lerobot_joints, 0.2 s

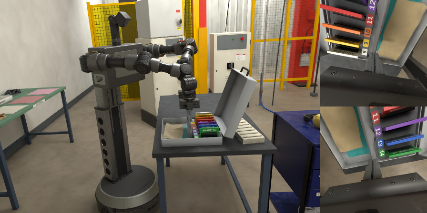R joints 94 -15 -140 33 -60 43 22, 667 -48 147, 0 0 -100, 80 60 0, 2. L joints 99 12 -116 90 -66 9 114, 543 118 147, 0 0 -100, -80 -59 0, 2. Torso joints 792. Base. Camera 1391 -1158 662, -62 73 -31, 77 63 -6
{"right_j1.pos": 93.6, "right_j2.pos": -15.4, "right_j3.pos": -139.7, "right_j4.pos": 32.9, "right_j5.pos": -59.7, "right_j6.pos": 42.9, "right_j7.pos": 22.0, "right_grip.pos": 2, "left_j1.pos": 98.5, "left_j2.pos": 12.2, "left_j3.pos": -115.6, "left_j4.pos": 89.8, "left_j5.pos": -66.3, "left_j6.pos": 8.5, "left_j7.pos": 114.0, "left_grip.pos": 2, "t1.pos": 792.2, "forward.pos": 0.0, "left.pos": 0.0, "turn_left.pos": 0.0}

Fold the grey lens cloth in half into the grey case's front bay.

{"right_j1.pos": 93.3, "right_j2.pos": -15.6, "right_j3.pos": -140.1, "right_j4.pos": 32.4, "right_j5.pos": -59.4, "right_j6.pos": 43.1, "right_j7.pos": 22.1, "right_grip.pos": 1, "left_j1.pos": 98.2, "left_j2.pos": 12.2, "left_j3.pos": -115.7, "left_j4.pos": 89.5, "left_j5.pos": -66.2, "left_j6.pos": 8.3, "left_j7.pos": 113.8, "left_grip.pos": 1, "t1.pos": 792.2, "forward.pos": 0.0, "left.pos": 0.0, "turn_left.pos": 0.0}
